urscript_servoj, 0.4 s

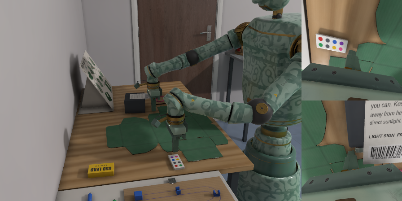R joints 69 24 -64 64 95 -108 69, 591 -206 22, 1 -1 -100, -1 -100 1, 0. L joints 59 16 -39 65 82 -124 70, 589 196 24, 0 0 -100, 0 -100 0, 0. Torso joints 304. Base. Camera 844 1050 595, -17 -91 -38, -98 20 -3
servoj([1.2053, 0.4191, -1.1151, 1.1194, 1.6529, -1.8912, 1.2069]) # right
rq_move(255) # right
servoj([1.0212, 0.2730, -0.6832, 1.1308, 1.4364, -2.1648, 1.2148]) # left
rq_move(255) # left
set_torso([0.304])
set_base([0.000, 0.000, 0.0000])

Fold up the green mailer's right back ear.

servoj([1.2032, 0.4025, -1.1146, 1.0892, 1.6481, -1.8821, 1.1817]) # right
servoj([1.0201, 0.2698, -0.6850, 1.1088, 1.4161, -2.1362, 1.1730]) # left
rq_move(254) # left
set_base([0.000, 0.000, 0.0001])
